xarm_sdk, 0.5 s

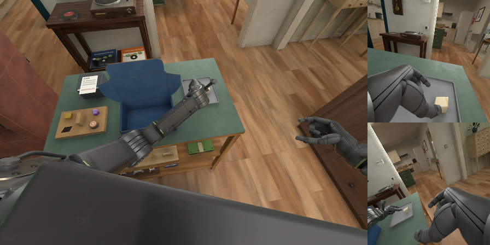R 390 -293 230, 23 85 -47, 97 -26 0, 35, tips 12 6 104, 12 72 105, 5 36 62, -9 34 56, -18 32 50. L 652 23 72, 58 -45 -68, -62 -79 -1, 27, tips 12 -12 105, 13 -67 105, 6 -36 62, -8 -34 56, -18 -33 50. Base. Camera 117 11 629, 49 10 -87, 20 -98 0
right.set_servo_cartesian([389.5, -292.6, 230.3, 179.6, -62.1, 75.3])
right.set_gripper_position(371)
right.move_thumb(12.4, 6.3, 104.2)
right.move_index(11.9, 72.1, 105.2)
right.move_middle(5.4, 36.1, 62.2)
right.move_ring(-8.5, 33.9, 55.7)
right.move_little(-18.1, 32.5, 50.2)
left.set_servo_cartesian([652.4, 22.9, 71.8, -179.4, -47.1, -38.5])
left.set_gripper_position(289)
left.move_thumb(12.3, -11.6, 104.7)
left.move_index(12.8, -66.8, 105.4)
left.move_middle(5.6, -36.4, 62.3)
left.move_ring(-8.4, -33.7, 55.7)
left.move_little(-18.0, -33.1, 50.3)
base.move(0.0, 0.0, 0.0)

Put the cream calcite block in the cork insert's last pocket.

right.set_servo_cartesian([389.7, -292.5, 230.2, 179.5, -62.1, 75.4])
right.set_gripper_position(372)
right.move_thumb(12.5, 6.3, 104.2)
right.move_index(12.0, 71.9, 105.3)
right.move_middle(5.4, 36.2, 61.6)
right.move_little(-17.8, 32.9, 49.8)
left.set_servo_cartesian([661.4, 17.8, 56.9, -180.4, -47.0, -37.7])
left.set_gripper_position(286)
left.move_thumb(12.3, -11.9, 104.7)
left.move_index(12.8, -67.4, 105.4)
left.move_middle(5.7, -36.4, 62.4)
left.move_little(-17.8, -33.1, 50.4)
base.move(-0.1, 0.2, 0.0)
